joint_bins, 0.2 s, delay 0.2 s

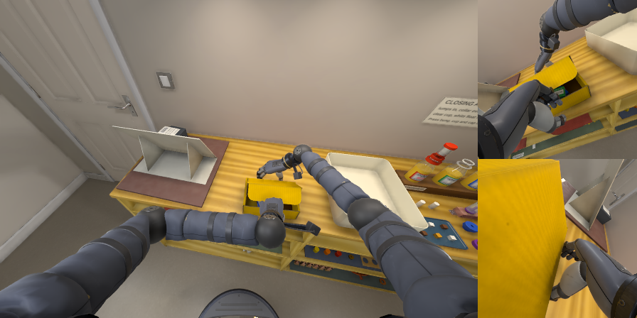R joints 50 22 -49 49 84 -67 -73, 617 -152 886, 0 0 -100, 18 98 0, 83, tips 14 -2 124, 21 96 125, 4 96 125, -12 96 122, -27 97 106. L joints 47 5 -89 108 5 -89 92, 395 -142 967, 7 -21 -97, -99 11 -9, 22, tips 15 -29 124, 21 -64 126, 4 -67 126, -13 -65 122, -28 -67 109. Torso joints 830. Base. Head 0 46. Camera 131 0 1543, 70 0 -72, 0 -100 0

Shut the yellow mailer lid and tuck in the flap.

128 128 128 128 128 128 128 223 128 128 128 128 128 128 128 128 128 128 128 128 128 128 128 130 128 125 120 125 136 130 63 128 128 128 128 128 128 129 129 128 128 128 128 128 128 128 128 128 128 128 128 128
